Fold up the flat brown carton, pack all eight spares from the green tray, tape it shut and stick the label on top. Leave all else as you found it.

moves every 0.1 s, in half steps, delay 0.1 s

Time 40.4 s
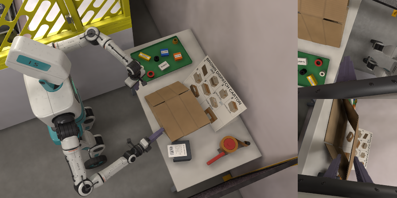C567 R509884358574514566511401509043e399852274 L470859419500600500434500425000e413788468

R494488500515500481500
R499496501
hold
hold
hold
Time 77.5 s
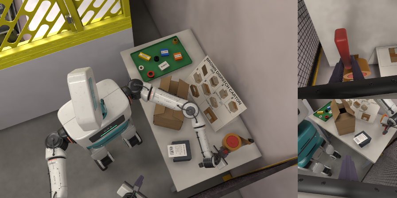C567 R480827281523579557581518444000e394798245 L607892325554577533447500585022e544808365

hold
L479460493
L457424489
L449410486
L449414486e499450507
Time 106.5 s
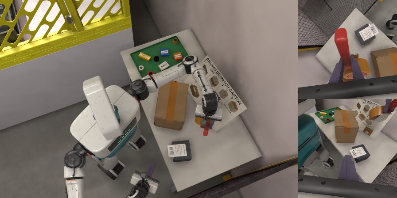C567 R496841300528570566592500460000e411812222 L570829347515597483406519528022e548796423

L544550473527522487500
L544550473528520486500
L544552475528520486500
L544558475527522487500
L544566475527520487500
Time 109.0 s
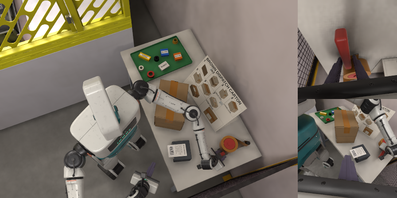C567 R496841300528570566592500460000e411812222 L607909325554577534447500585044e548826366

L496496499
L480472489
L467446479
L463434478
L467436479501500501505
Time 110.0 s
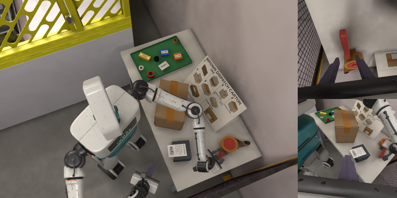C567 R496841300528570566592500460000e411812222 L599894320555576534447500585055e550818367

hold
L500500500
hold
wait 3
L497498503
hold
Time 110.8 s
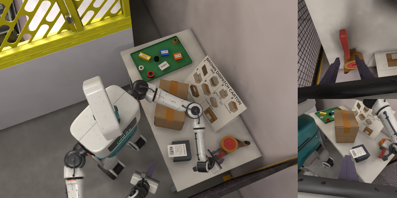C567 R496841300528570566592500460000e411812222 L598894320555577534447500585052e550818367

hold
hold
R500502497492508509500 L479476488487494507500
R500504494483516514500 L456452474476490513500
R499504496479520516500 L449444470473490516500e512468528
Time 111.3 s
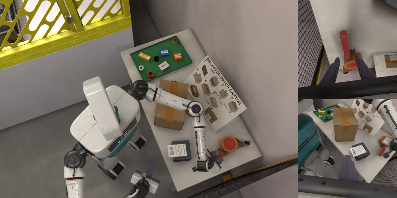C567 R496841299528575560589503455000e414809223 L593889317550582528444505583052e551815370

R499506493480520517500 L447446471475490517500e510466524
R500504492480520517500 L449446470473488516500e509472525
R499504493480520517500 L449444470473488516500
R499502496480518517500 L449442470473490519500
R499504493480518517500 L449444470473490519500
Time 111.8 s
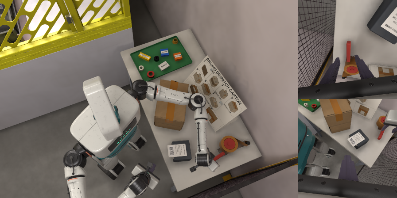C567 R495843297524589539578506438000e422798225 L579873308534593510435516574052e554808377

R499504493479520519500 L450446468473488516500
R497502494479520519500 L449444467473488516500
R496502493480518517500 L450442468473490516500
R497502492480518517500 L450442468473490516500
R496502493480520517500 L450442468473490516500
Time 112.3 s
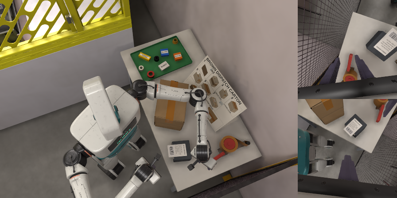C567 R495843295513598517564505424000e434788231 L565857299520597487424524561052e554806382

R497502494480520517500 L450442468473490516500
R496502493480518517500 L449440467473490516500
R494500494482516516500 L453444471475490517500
R497500497489510509500 L472466483485494510500e500492506
Le500490503
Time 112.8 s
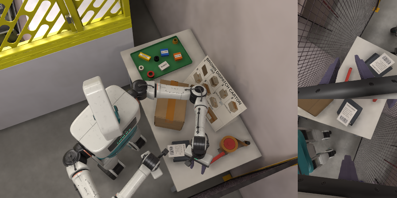C567 R494844294500600500551500414000e443782238 L553843292510594467416526548052e555804385

L500500497
R500500500500500500500
L500502500
hold
hold
L500502500
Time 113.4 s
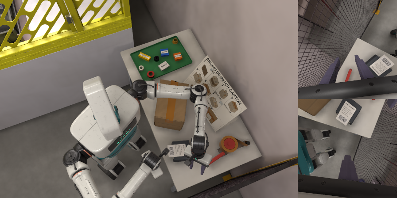C567 R494844294500600500551500414000e443781238 L553843292510594467416526548052e555803385

hold
hold
hold
B499500502
B499500507
B498500514
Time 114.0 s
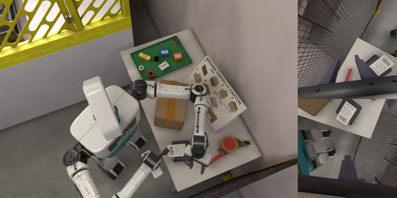C567 R494844295500600500552500414000e444782239 L553843293510594467416526548052e554803386

B497500521
B495500528
L500500503 B494500535
B494500542
B493499548
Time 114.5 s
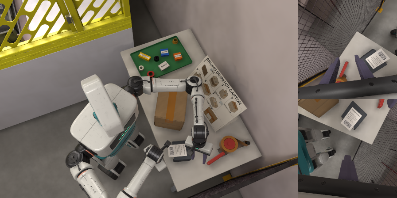C567 R498844304500600500561500421000e455782243 L557843310514594468411526537052e547803403

R501500501 B492499553
B491500558
B490500564
L500500503 B490499568
B489499572
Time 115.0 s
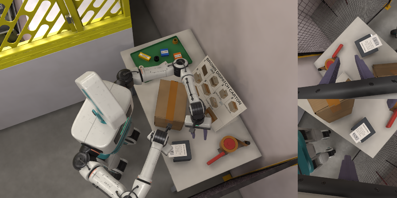C567 R504844325500600500578500437000e476781255 L560843344521594472405526515052e528804432

B489499575
B488499578
L501500501 B488499579
B488499581
R500500500 L500500500500498500500 B488499582
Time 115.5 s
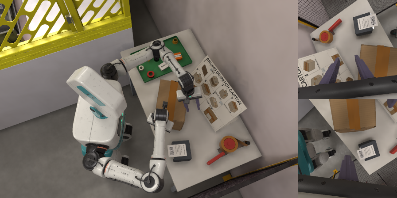C567 R503844352500600500593500464000e498781277 L551843387528594480404526486052e495804461

B487499582
B488499580
B488499579
B488500578
B489500575
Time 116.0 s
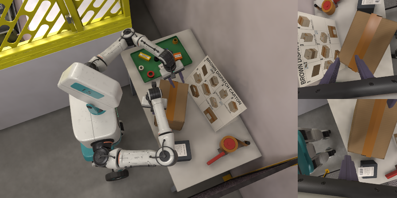C567 R495844378500600500600500494000e512781305 L529843426533594490414526457052e452804480

B489499572
B489499568
L500498497 B490499564
B492499559
B492500554
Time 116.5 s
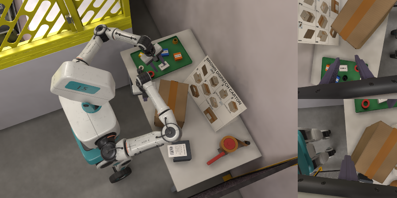C567 R481844397500600500598500520000e517781331 L502843452535594498428526436052e415804484

B493500548
L501500499 B494500542
R501500499 B495500535
B495500528
B496500522
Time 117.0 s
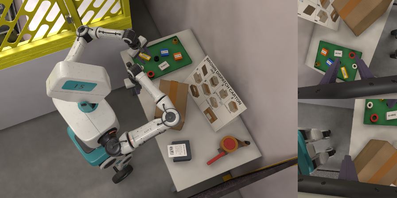C567 R471844406500600500594500535000e517781347 L484843464534594504438526426052e392804482

L500500500500502500500 B498500515
R501500499 L501500499 B499500507
hold
L501500499
hold
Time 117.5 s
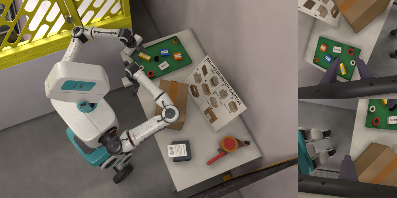C567 R469844407500600500593500537000e517782349 L480843466534594504440526424052e388804482

hold
R523504497500514506500 L503508486494498494503
R544508492500530511500 L505516469491494489506
R551510491500534511500 L508520463490494487500
R549508492500534511500 L507518465490494487509
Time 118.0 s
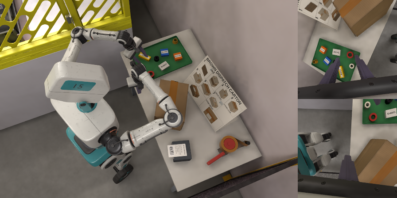C567 R477845406494600501598506521000e521785342 L481846460540591501444525421052e386807482

R548508494500534511500 L504518465490494487500
R549508492500534511500 L507518465490494487513
R551508494500534511500 L507520465489494486500
R551510494500534511500 L507518465489496486504
R551510494500534511500 L505518466490496487500
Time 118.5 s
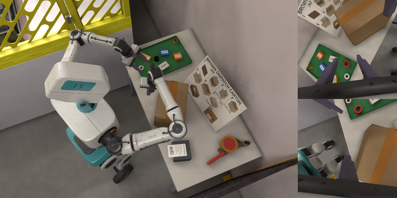C567 R491848405483598505598517488000e525790330 L483851450552585495452524416068e381814482

R551508494500534511500 L505518466490494487505
R551508494500534511500 L507518465490494487500
R549508495500534511500 L507518465490494487505
R549508495500534511500 L505518466490494487500
R551508494500534511500 L505518466490496487506
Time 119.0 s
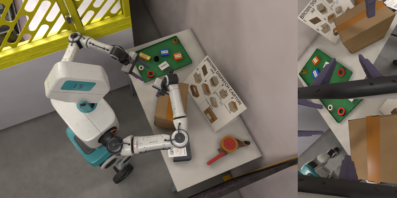C567 R505850403474596512586528457000e527794320 L485856441563577490460521411078e378821482

R552508495500534511500 L505518466490496487500
R552508495500534511500 L507518467489494486505
R552508495500534511500 L507516467489494486500
R551508497500534511500 L505516466490494487505
R551508494500534511500 L505518466490494487500
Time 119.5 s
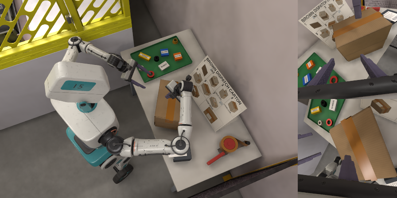C567 R519852402469593521563537432000e528798314 L487861432572568487467517407094e375829480

R552508495500534511500e498500479 L507518465490494487503
R552506495500534511500e498502482 L505516466490496487500e494530489
R552506495500534511500 L505516466490494487500
R554508497500534511500 L505516466490494487500
R554508497500534511500 L505516466489494486503
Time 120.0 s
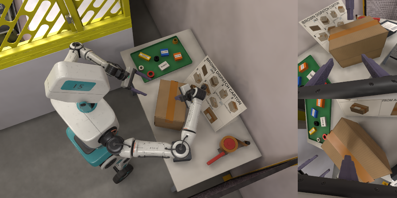C567 R534854400467589532533543416000e528800309 L488865422581557485474511404097e374839476

R554508494500534511500 L504516467489494486500
R554508494500536511500 L504516467490494487500
R555508495500536511500 L505516466490494487500
R555508495500534511500 L507518467490496487503
R554508497500534511500 L507518470490496487500
